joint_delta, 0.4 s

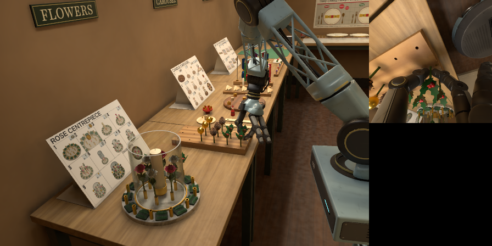R joints 23 40 -45 117 56 57 116, 410 -428 61, 20 23 -95, -75 66 0, 2, tips 0 -14 176, 30 119 162, 0 12 178, -30 122 159. Torso joints 451. Camera 377 817 692, 23 -88 -41, -97 -22 -7

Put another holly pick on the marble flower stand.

R463447462486438538555498t500501499i500502498m500496499r500496503
